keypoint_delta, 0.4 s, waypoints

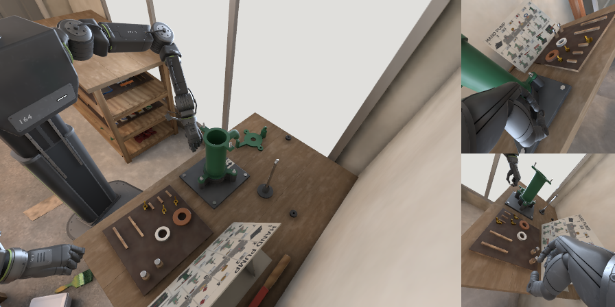R -361 634 143, 0 100 0, 91 0 42, 10, tips 14 23 91, 14 55 92, 6 37 62, -8 34 56, -18 33 50. L -114 749 636, -1 100 0, -45 0 89, 4, tips 14 -26 90, 15 -49 91, 5 -38 54, -8 -35 48, -18 -35 44. Base. Camera 839, 6 77 64, 100 -7 0

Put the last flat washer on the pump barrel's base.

R500500500500500500500500500t500500500i500500500m500500500r500500500l500500500 L555486508498501492505501509t501497499i501503498m500500500r500500500l501501500 B500500500
